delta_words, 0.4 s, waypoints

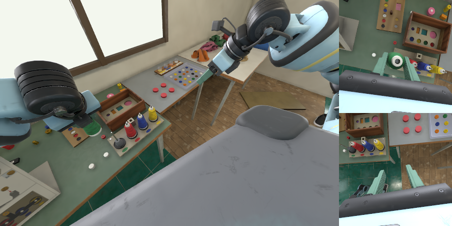R 131 242 381, -40 87 30, 58 -1 82, 52. L -283 305 225, -38 87 32, 66 1 75, 39. Base. Head -30 50. Camera 1363, 0 77 64, 100 0 0

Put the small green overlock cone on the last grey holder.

R right 0 tipaway 0 L right 29 down 47 away 25 tipaway 1 cw 2 close 39 B500500500
